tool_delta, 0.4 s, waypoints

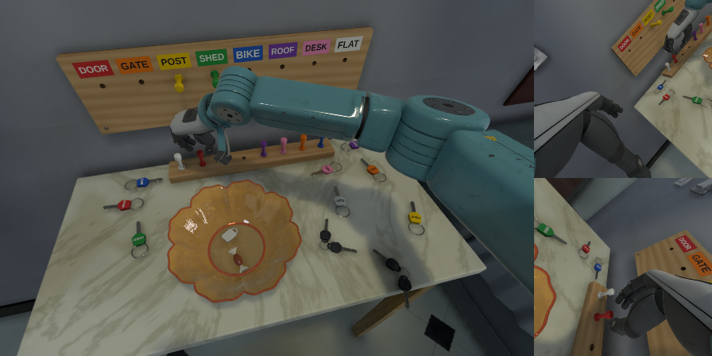R -155 393 438, -2 94 35, -96 -11 26, 25, tips 15 26 124, 24 67 125, 7 66 125. L -467 262 178, 0 100 -1, 7 -1 -100, 96, tips 15 12 123, 21 -106 124, 4 -106 125. Base. Head -13 49. Camera 503, 0 75 66, 100 0 0

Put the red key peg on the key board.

R496511517499513503501t500500500i500500500m500500500 L500500500 B500500500
